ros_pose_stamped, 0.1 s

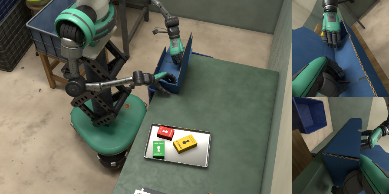R 483 -91 873, 76 4 -65, -7 100 -2, 51, tips 15 14 124, 21 81 125, 4 79 125, -12 80 121, -28 82 109. L 453 105 887, 25 9 -96, -33 94 0, 17, tips 16 -28 124, 21 -62 126, 1 -59 125, -13 -58 121, -28 -59 109. Base. Camera 921 -1360 2409, -27 58 -77, 92 39 -3
right_pose: {position: {x: 0.4825, y: -0.0908, z: 0.8730}, orientation: {x: -0.035, y: 0.908, z: 0.007, w: 0.418}}
right_gripper: {position: 0.0514}
right_thumb: {thumb_x: 0.0150, thumb_y: 0.0137, thumb_z: 0.1241}
right_index: {index_x: 0.0210, index_y: 0.0810, index_z: 0.1253}
right_middle: {middle_x: 0.0038, middle_y: 0.0790, middle_z: 0.1250}
right_ring: {ring_x: -0.0124, ring_y: 0.0796, ring_z: 0.1212}
right_little: {little_x: -0.0276, little_y: 0.0818, little_z: 0.1091}
left_pose: {position: {x: 0.4529, y: 0.1054, z: 0.8872}, orientation: {x: -0.166, y: 0.977, z: 0.023, w: 0.133}}
left_gripper: {position: 0.0170}
left_thumb: {thumb_x: 0.0157, thumb_y: -0.0281, thumb_z: 0.1242}
left_index: {index_x: 0.0213, index_y: -0.0616, index_z: 0.1263}
left_middle: {middle_x: 0.0013, middle_y: -0.0587, middle_z: 0.1246}
left_ring: {ring_x: -0.0125, ring_y: -0.0580, ring_z: 0.1209}
left_little: {little_x: -0.0277, little_y: -0.0591, little_z: 0.1095}
base: {forward: 0.0000, left: 0.0000, turn_left: 0.000}

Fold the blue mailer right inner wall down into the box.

right_pose: {position: {x: 0.4806, y: -0.0915, z: 0.8895}, orientation: {x: -0.039, y: 0.912, z: 0.010, w: 0.409}}
right_gripper: {position: 0.0503}
right_thumb: {thumb_x: 0.0154, thumb_y: 0.0134, thumb_z: 0.1240}
right_index: {index_x: 0.0207, index_y: 0.0800, index_z: 0.1255}
right_middle: {middle_x: 0.0039, middle_y: 0.0788, middle_z: 0.1248}
right_ring: {ring_x: -0.0123, ring_y: 0.0797, ring_z: 0.1212}
right_little: {little_x: -0.0274, little_y: 0.0816, little_z: 0.1087}
left_pose: {position: {x: 0.4448, y: 0.1016, z: 0.9209}, orientation: {x: -0.163, y: 0.978, z: 0.022, w: 0.130}}
left_gripper: {position: 0.0347}
left_thumb: {thumb_x: 0.0147, thumb_y: -0.0201, thumb_z: 0.1242}
left_index: {index_x: 0.0213, index_y: -0.0696, index_z: 0.1253}
left_middle: {middle_x: 0.0033, middle_y: -0.0687, middle_z: 0.1246}
left_ring: {ring_x: -0.0125, ring_y: -0.0700, ring_z: 0.1209}
left_little: {little_x: -0.0276, little_y: -0.0705, little_z: 0.1089}
